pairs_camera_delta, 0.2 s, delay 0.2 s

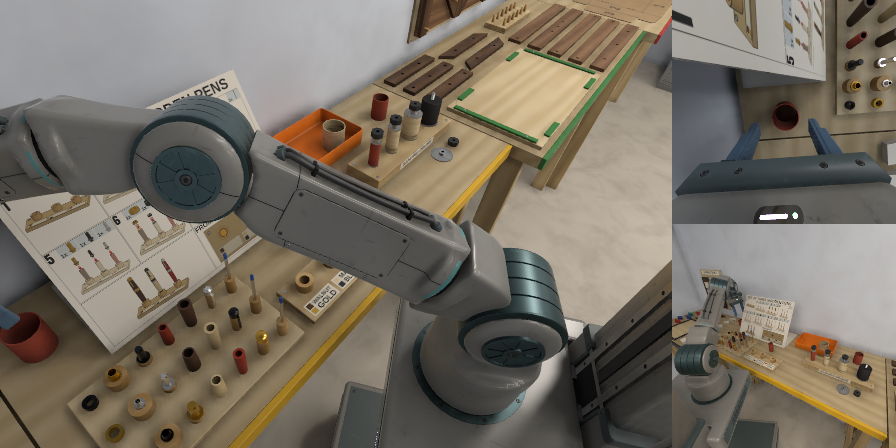R -462 105 563, 6 58 82, 77 49 -40, 69. Base. Camera 1495, 5 -68 -73

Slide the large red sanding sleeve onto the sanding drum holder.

position x=-4 y=+16 z=+22 rotation rx=+0.2 ry=+0.1 rz=+0.4
